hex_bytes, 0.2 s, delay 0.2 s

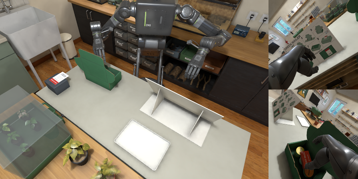R -210 681 908, 12 96 -24, 13 -25 -96, 84, tips 15 -2 125, 24 96 125, 7 97 125, -10 40 66, -21 39 60. L 352 676 733, -15 97 -21, 58 26 78, 30, tips 15 -25 124, 21 -69 125, 4 -70 125, -12 -70 121, -28 -72 110. Base. Camera 1660, 1 75 67, 100 -1 0

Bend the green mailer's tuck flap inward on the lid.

90392A86381982F7812148008008008008008008008008008008008008008008007FD7FE803800800800B118008008008008008008008008008008008008008008007AC76B78A
